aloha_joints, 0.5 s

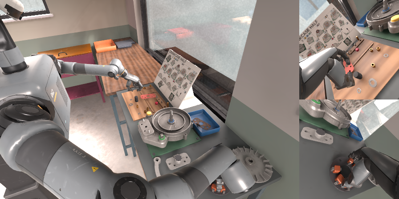R joints 55 67 -75 77 118 -38 -53, 620 -323 41, 0 -2 -100, 58 82 -1, 81, tips 15 4 124, 29 103 125, 6 101 125, -13 42 57. L joints -15 69 -5 121 53 -48 15, 485 378 102, -1 0 -100, -97 25 1, 12, tips 17 -26 108, 26 -66 109, 6 -44 75, -13 -40 67. Torso joints 762. Base. Camera 286 -575 702, 24 78 -58, 93 -35 -8
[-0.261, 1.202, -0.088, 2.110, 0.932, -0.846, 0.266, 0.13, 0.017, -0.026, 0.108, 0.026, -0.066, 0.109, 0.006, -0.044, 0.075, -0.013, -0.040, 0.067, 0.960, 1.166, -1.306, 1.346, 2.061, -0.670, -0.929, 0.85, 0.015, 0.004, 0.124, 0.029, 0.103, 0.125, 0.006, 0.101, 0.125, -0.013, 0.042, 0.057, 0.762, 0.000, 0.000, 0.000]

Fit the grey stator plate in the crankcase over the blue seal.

[-0.270, 1.208, -0.084, 2.114, 0.935, -0.839, 0.268, 0.13, 0.017, -0.026, 0.108, 0.026, -0.066, 0.109, 0.006, -0.044, 0.075, -0.013, -0.040, 0.066, 1.183, 1.265, -1.592, 1.739, 1.526, -0.428, -0.050, 0.69, 0.020, 0.045, 0.117, 0.027, 0.080, 0.129, 0.006, 0.079, 0.124, -0.013, 0.042, 0.057, 0.762, 0.000, 0.000, 0.000]
